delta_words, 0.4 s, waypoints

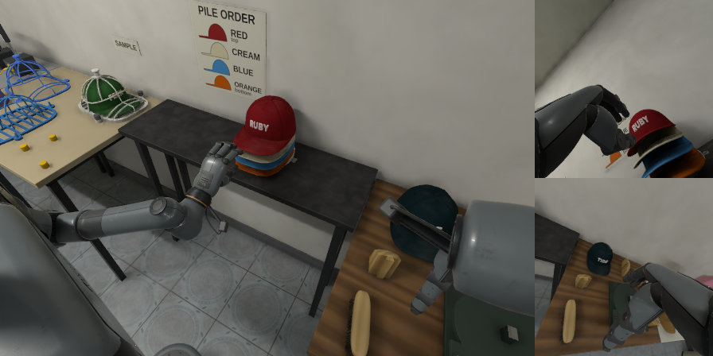R 251 372 180, -1 100 0, 81 0 58, 96, tips 17 -13 122, 29 106 123, 6 107 125, -18 107 121. L -82 512 594, 42 28 86, -17 96 -23, 34, tips 17 -20 124, 26 -70 125, 6 -72 124, -15 -72 121. Base. Camera 656, 1 70 71, 100 -1 0

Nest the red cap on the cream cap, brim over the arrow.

R right 0 L left 8 down 7 near 19 tipaway 0 open 54t500528500i503470500m500469500r497470500 B500500500
